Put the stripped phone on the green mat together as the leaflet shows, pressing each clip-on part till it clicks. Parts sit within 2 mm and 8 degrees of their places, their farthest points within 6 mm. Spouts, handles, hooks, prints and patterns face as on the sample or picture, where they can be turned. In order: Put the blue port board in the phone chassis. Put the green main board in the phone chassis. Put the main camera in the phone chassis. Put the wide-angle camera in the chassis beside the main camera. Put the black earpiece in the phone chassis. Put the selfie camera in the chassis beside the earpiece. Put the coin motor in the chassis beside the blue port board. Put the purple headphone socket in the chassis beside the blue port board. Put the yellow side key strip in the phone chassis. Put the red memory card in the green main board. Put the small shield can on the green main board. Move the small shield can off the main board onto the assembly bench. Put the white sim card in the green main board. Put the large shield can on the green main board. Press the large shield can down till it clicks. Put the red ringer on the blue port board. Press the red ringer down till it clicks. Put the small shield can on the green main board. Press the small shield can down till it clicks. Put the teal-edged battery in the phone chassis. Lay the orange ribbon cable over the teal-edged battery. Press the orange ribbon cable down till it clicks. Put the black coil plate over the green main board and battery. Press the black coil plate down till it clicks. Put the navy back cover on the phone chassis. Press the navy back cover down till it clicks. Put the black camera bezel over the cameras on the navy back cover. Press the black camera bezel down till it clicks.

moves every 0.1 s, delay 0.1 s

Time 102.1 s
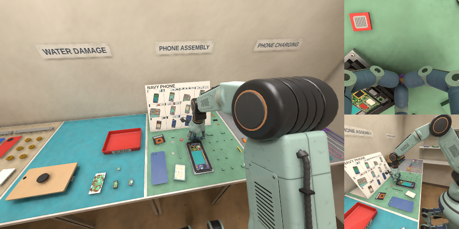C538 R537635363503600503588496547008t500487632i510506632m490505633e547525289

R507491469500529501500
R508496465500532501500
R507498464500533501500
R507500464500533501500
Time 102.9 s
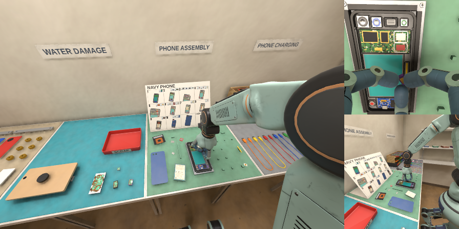C538 R543632333501600501589500454008t500487632i510506632m490505633e550512267

R508502466499532501500
R506507473499526501500
R503510482499517500500
R501507490499509500500
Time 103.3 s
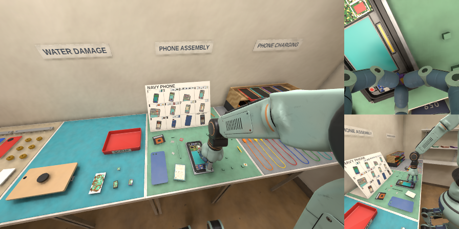C538 R546634322499600500566501425008t500487632i510506632m490505633e551510260

hold
hold
hold
hold
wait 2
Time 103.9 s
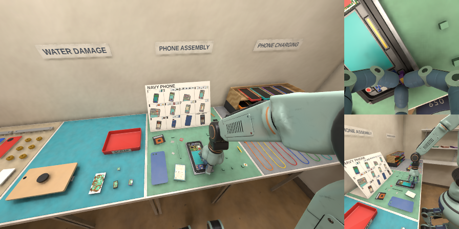C538 R546635320499600500563500422008t500487632i510506632m490505633e551510260

R500501500
R500502501
R500503501
R500503500
hold
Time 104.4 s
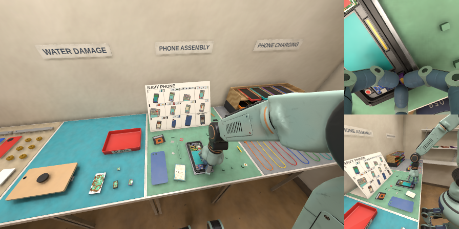C538 R546637320499600500563500422008t500487632i510506632m490505633e551510261

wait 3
Rt500501499i499499499m501499499
Rt500499500i499500500m501500500
Rt500498500i502501500m498501500
Rt500496500i503502500m497502500
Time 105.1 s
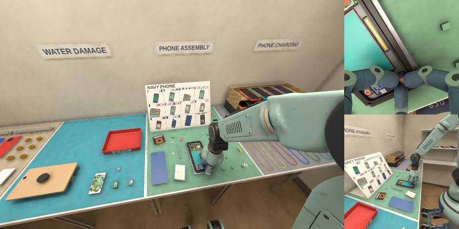C538 R546637320499600500563500422008t500487632i510506632m490505633e551510261

Rt500497500i504502500m496502500
Rm497502500
hold
hold
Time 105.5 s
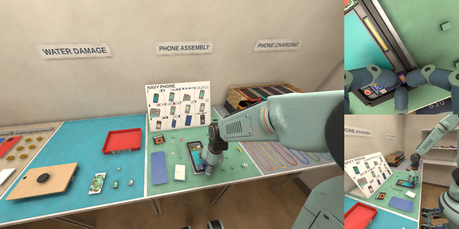C538 R546637320499600500563500422016t500484632i514508632m486508633e551510261

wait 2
R500498500
R500496500
R500494500
R500492500
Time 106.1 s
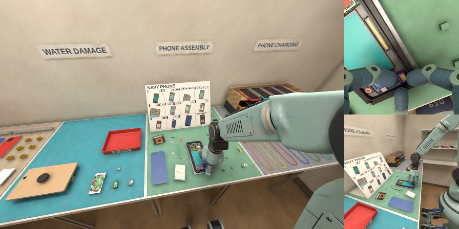C538 R546635320499600500563500422017t500484632i514508632m486508633e551510260

hold
hold
R500500500
hold
R502500501500499500500i501501500
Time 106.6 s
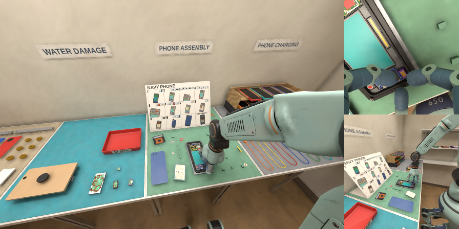C538 R546634320499600500563500422017t500484632i514508632m486508633e551510259

R511498505500494500500
R521496510500488500500
R533497516500481500500
R543499521501475499500
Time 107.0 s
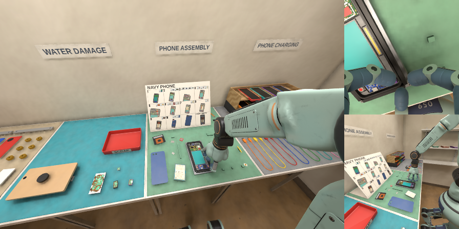C538 R555632324499600500575500434017t500483632i515509633m486508633e552510261

R547499524501473499500
R547500524500472500500
R548500523500472500500
R547500523500473499500
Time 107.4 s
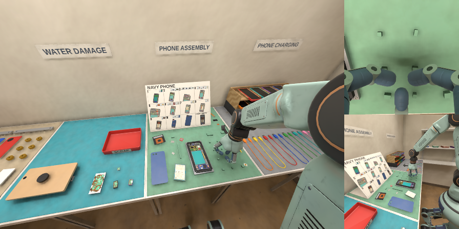C538 R576632334499600500595501470018t500483632i515509633m486508633e557514270

R547500523501473499500
R545501522501473499500
R537503518500478499500
R527505513500484499500
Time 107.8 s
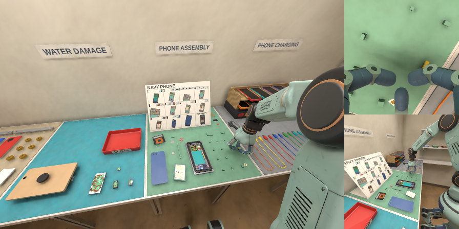C538 R594633344500600500600500507018t500483632i515509633m486508633e564519280

R514504507501491499500
hold
R499500500500500500500
hold
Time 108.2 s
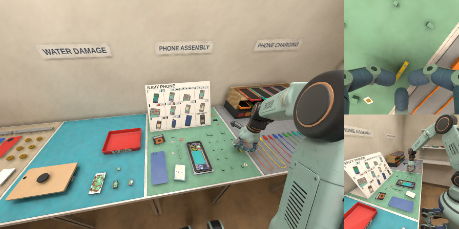C538 R598634345500600501599500515018t500483632i515509633m486508633e566520282

R500500500
hold
R501502499
R502504500
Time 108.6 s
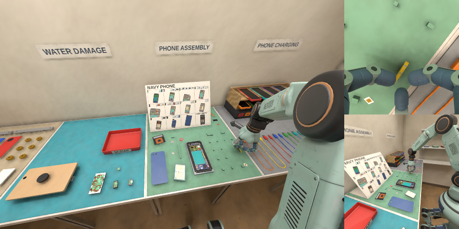C538 R598634345500600500599500515018t500483632i515509633m486508633e566520282

R501505500
R500505500
R500505500
R500505500
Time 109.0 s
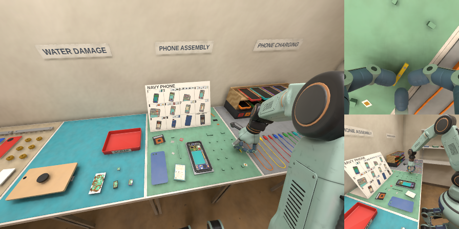C538 R599636345500600500599500515018t500483632i515509633m486508633e567521283

R500505500
R500505500
R500504500
R500502500
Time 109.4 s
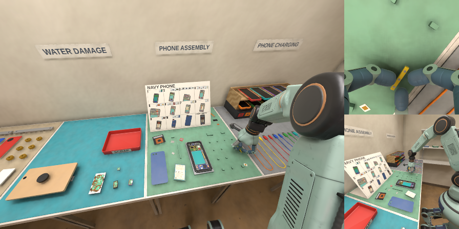C538 R599638345500600500599500515018t500483632i515509633m486508633e567522284

R500501500
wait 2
Rt500505500i496497500m504498500
hold
Ri496497500m504498500
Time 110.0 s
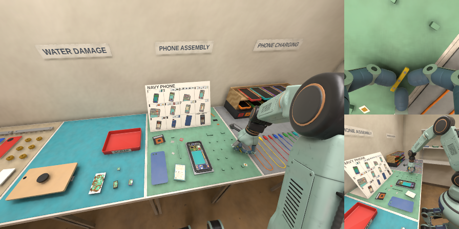C538 R599639345500600500599500515014t500486632i513508633m487507633e568522284

Rt500504500i495498500m505497500
Rt500504500i495498500
Rt500499500i498499500m505497500
Rt500501499i499498498m502498498
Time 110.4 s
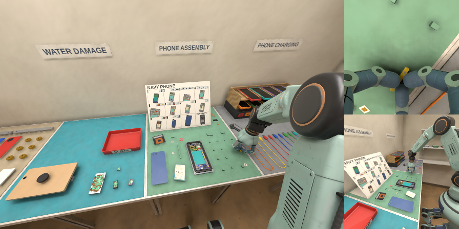C538 R599639345500600500599500515005t500489633i508506633m492506634e568522284

Rt500502497i499498497m502497496
Rt500505498i497498498m501497497
Rt500504498
Rm502498499
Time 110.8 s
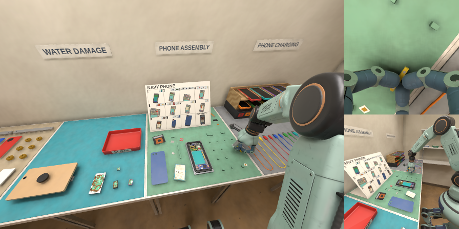C538 R599639345500600500599500515004t500488633i508505632m493505632e568522284

hold
hold
R500497500
R499493500
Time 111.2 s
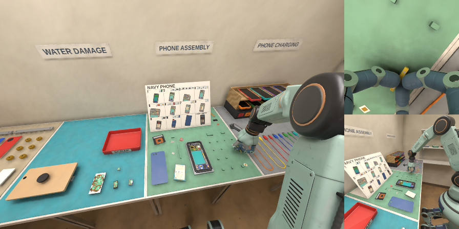C538 R599639345500600500599500515003t500489633i507505632m493505632e568522284

R492487499
R483484497
R469488494
R456494492
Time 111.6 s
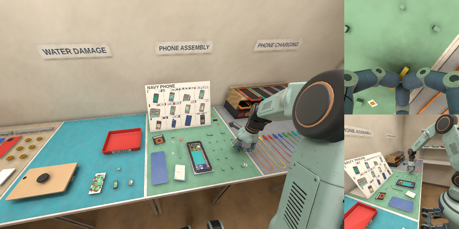C538 R593633344500600500599500515003t500489633i507505632m493505632e563518279

R451498492
R450500492
R450500492500499500500
R450500492
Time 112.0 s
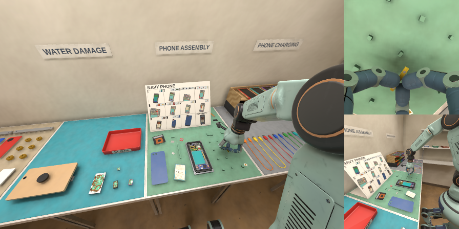C538 R572632341501600500599499515003t500489633i507505632m493505632e556515273

R449500491499499501500
R451502491
R462505494
R474508496
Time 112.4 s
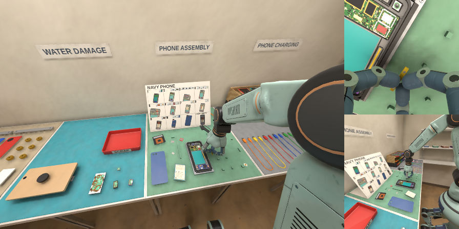C538 R551633337501600500599499516003t500489633i507505632m493505632e551514271

R487507498
R496503499
hold
hold
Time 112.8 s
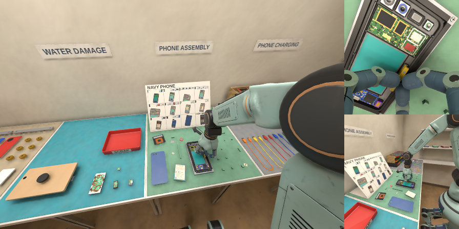C538 R546635336500600500599500516003t500489633i507505632m493505632e550514272

hold
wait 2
R500501500
R500503500501500500500
R500504499
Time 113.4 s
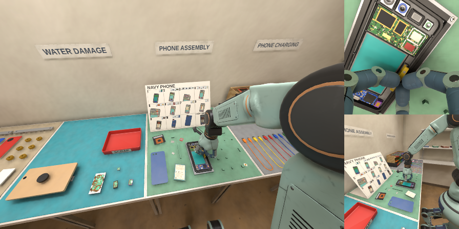C538 R546635336500600500599500516003t500489633i507505632m493505632e550514272

R500504499
hold
hold
hold
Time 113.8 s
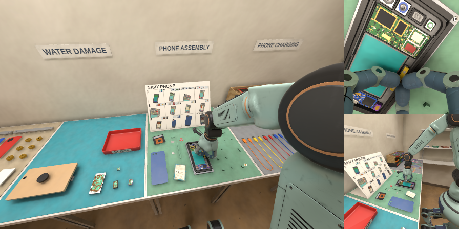C538 R546636336500600501599500516003t500489633i507505632m493505632e550515272

hold
R500500499
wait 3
Rt500503498
Rt500501499i501500499m499499499
Rt500498499i504501500m496501500
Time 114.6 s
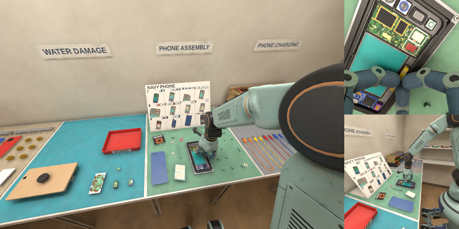C538 R546636336500600501599500516004t500489633i507505632m493505632e550514272

Rt500497499i505502500m494502500
Rt500497500
hold
hold
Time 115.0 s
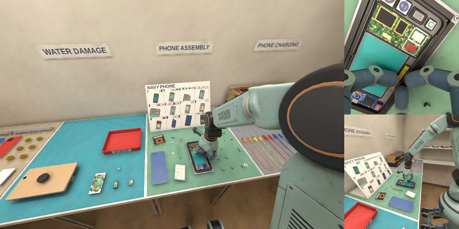C538 R546636336500600501599500516013t500486633i512507632m488507632e550514272

hold
R500498500
R500496500
R500494500
R500492500
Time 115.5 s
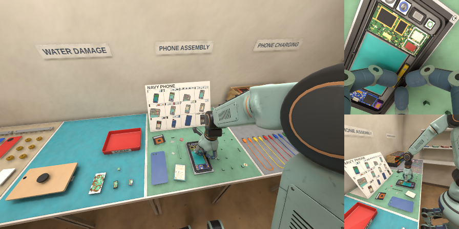C538 R546635336500600501599500516013t500486633i512507632m487507632e550514271

hold
hold
hold
R506498509500496500500t500497500i503501500m498501500
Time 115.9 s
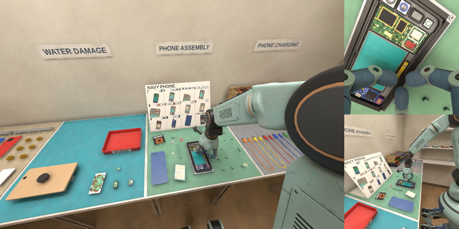C538 R546634336500600501599500516013t500486633i512507632m487507632e551514270

R512496518500492500500
R518498529500489500500
R522499537500485500500
R525500539500484500500
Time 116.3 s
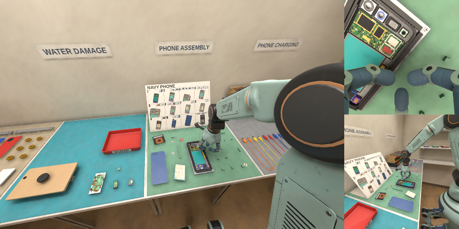C538 R553633347500600500595500532018t500483633i515508632m486508632e552517278

R526500541500483500500
R526500541500483500500
R525501541500483500500
R525501541501483500500
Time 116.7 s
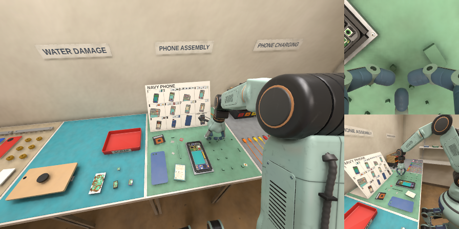C538 R564633365499600499583501555018t500483633i515508632m486508632e556526291

R526500541501484499500
R526500540501484499500
R525500540501483500500
R525501540500484500500
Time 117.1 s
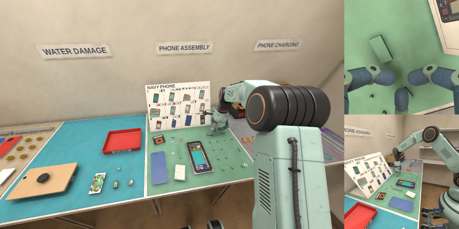C538 R574633381500600500569500572018t500483633i515508632m486508632e560534300

R524503539500484500500
R519508530501488500500
R513511519501492500500
R506507509
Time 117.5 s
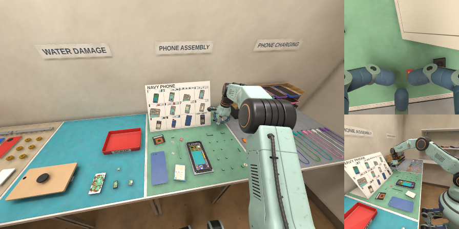C538 R584635396499600499552501585018t500483633i515508632m486508632e567552313

hold
hold
R500500500
hold
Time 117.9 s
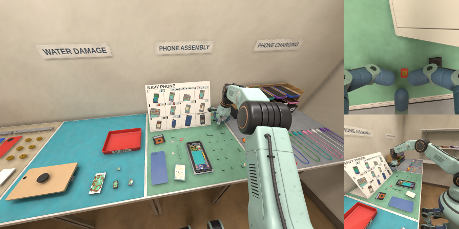C538 R584636396500600500552501586018t500483633i515508632m486508632e567553314

R500502502501499500500
R500504503501497499500
R500505502
R500505501
R500505500
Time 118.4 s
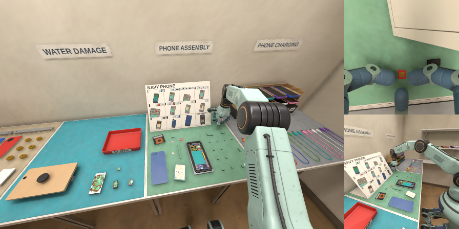C538 R584637397501600500549499587018t500483633i515508632m486508632e567553314

R500505500
R500505500
R500505500
R500504500
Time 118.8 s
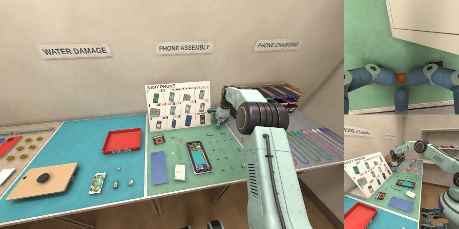C538 R584640397500600500549499587018t500483633i515508632m486508632e567554315

R500503500
hold
hold
Rt500505500i496498500m504498500
hold
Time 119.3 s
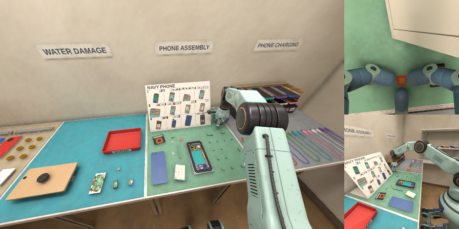C538 R584641397500600500549499587018t500483632i515508632m486508632e567555315

Rt500505500
Rt500504500i496498500m504498500
Rt500500499i498499499m502499499
Rt500501498i496498497m503498497
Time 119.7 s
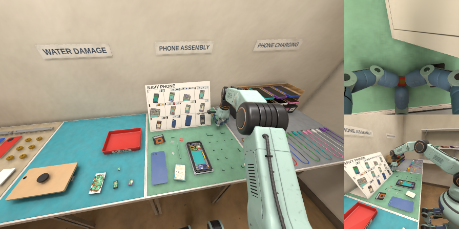C538 R584641397500600501549499587011t500487633i512507633m489507633e567555315

hold
Ri497499498
hold
hold
R500497500
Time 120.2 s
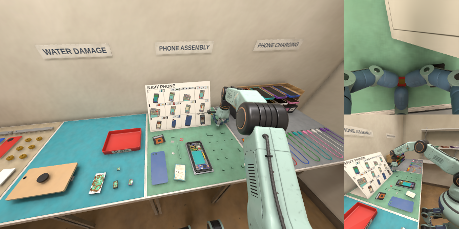C538 R584641397500600501549499587011t500487632i512507632m488506632e567555315

R500492500
R500483501
R498476498
R489474487500499500500
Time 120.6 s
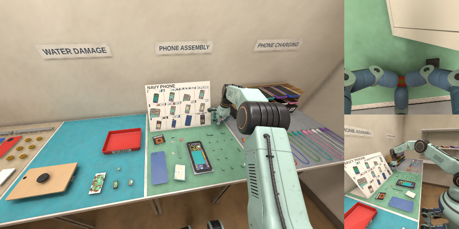C538 R584634397500600500549499587011t500487632i512507632m488506632e567552313

R479476475500498501500
R471485466500497501500
R468495461499497500500
R467499460499497500500
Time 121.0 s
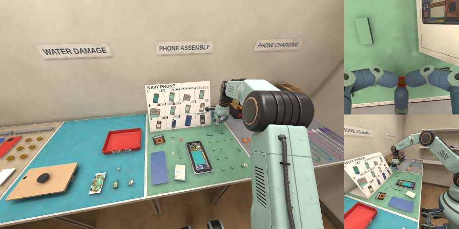C538 R573628384500600501546499589011t500487632i512507632m488506632e561536302

R466500460499496500500
R467500460500496500500
R467500460500497501500
R467499460499497501500
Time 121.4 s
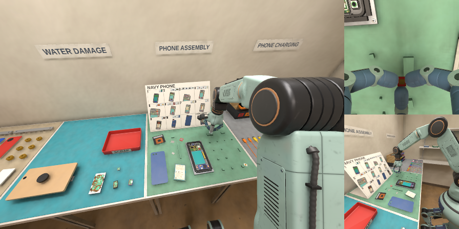C538 R558628366500600501541499591011t500487632i512507632m488506632e554524289

R467500460499497500500
R467503460499497500500
R470508464499497501500
R479516475499498501500
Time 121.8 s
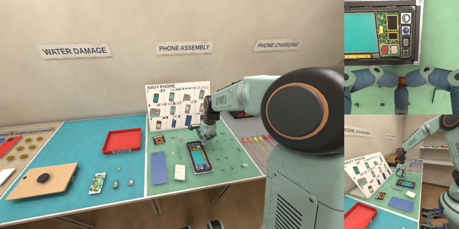C538 R544629349500600501537499593011t500487632i512507632m488506632e550517277

R489522487
R496516496
hold
R500500500
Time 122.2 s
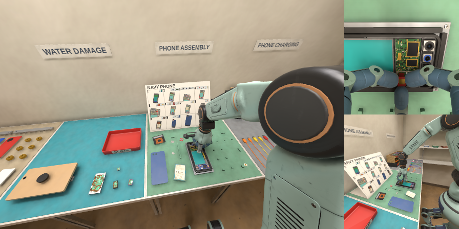C538 R541635346499600500536500593011t500487632i512507632m488506632e549518278

hold
R500500500
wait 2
R500501500
R500502500500499499500
R500503500
